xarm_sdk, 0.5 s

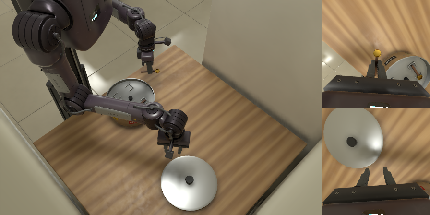R 469 -219 953, -1 1 -100, -98 -20 1, 40. L 257 116 961, 11 -11 -99, 30 -95 13, 7. Base. Camera 590 -715 2016, -18 52 -84, 95 32 0
right.set_servo_cartesian([469.0, -219.2, 953.2, 179.6, 0.5, -78.6])
right.set_gripper_position(308)
left.set_servo_cartesian([257.0, 116.5, 960.6, 172.3, -3.9, 17.9])
left.set_gripper_position(53)
base.move(0.0, 0.0, 0.0)

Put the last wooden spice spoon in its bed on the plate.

right.set_servo_cartesian([554.0, -286.2, 937.8, 179.7, 0.2, -64.2])
left.set_servo_cartesian([247.3, 94.4, 966.9, 172.0, -16.0, -19.0])
left.set_gripper_position(0)
base.move(-0.2, -0.1, 0.0)
